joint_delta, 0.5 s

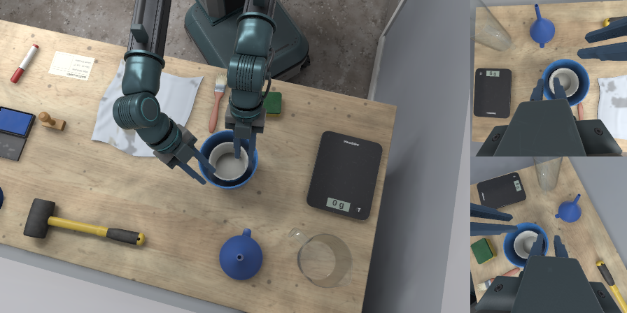R joints 36 157 157 29 -74 -59, 752 -535 211, 50 22 -84, 33 -94 -4, 22. L joints -41 221 204 -2 -65 2, 753 -434 195, 34 -25 -91, -63 -77 -3, 20. Torso joints 823. Camera 964 -538 1095, -23 9 -97, 51 86 -4

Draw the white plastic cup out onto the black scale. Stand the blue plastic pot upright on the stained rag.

R503499499512504494500 L500498498499511501500 T442
